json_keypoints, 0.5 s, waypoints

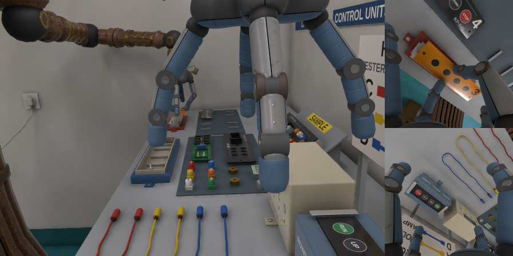R 712 -393 254, 0 0 -100, 0 100 0, 195, tips 0 -110 179, 109 0 179, 0 109 179, -109 0 179. L 492 591 70, 1 0 -100, 100 3 1, 31, tips 0 25 179, 134 0 167, 0 -25 179, -132 0 168. Base. Camera 676 -718 351, -10 96 -28, 99 8 -7
{"right": {"points": [711.7, -392.6, 373.5, 711.6, -500.3, 253.5, 711.5, -284.9, 253.6], "thumb": [0.0, -109.6, 178.9], "index": [109.4, 0.0, 179.0], "middle": [0.0, 109.4, 179.0], "ring": [-109.4, 0.0, 179.0]}, "left": {"points": [491.0, 590.9, 190.0, 517.6, 591.5, 70.3, 466.7, 590.0, 69.8], "thumb": [0.0, 25.1, 178.8], "index": [134.4, 0.0, 167.3], "middle": [0.2, -25.5, 179.0], "ring": [-132.2, 0.0, 168.2]}, "base": [0.0, 0.0, 0.000]}

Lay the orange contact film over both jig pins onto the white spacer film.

{"right": {"points": [712.3, -392.3, 373.1, 712.0, -500.0, 253.1, 712.0, -284.6, 253.1]}, "left": {"points": [470.4, 601.2, 175.2, 488.8, 601.5, 55.3, 452.7, 600.4, 55.2], "thumb": [0.0, 22.8, 177.5], "index": [138.2, 0.0, 164.1], "middle": [0.2, -21.3, 177.1], "ring": [-132.5, 0.0, 167.7]}, "base": [-0.2, 0.1, 0.000]}
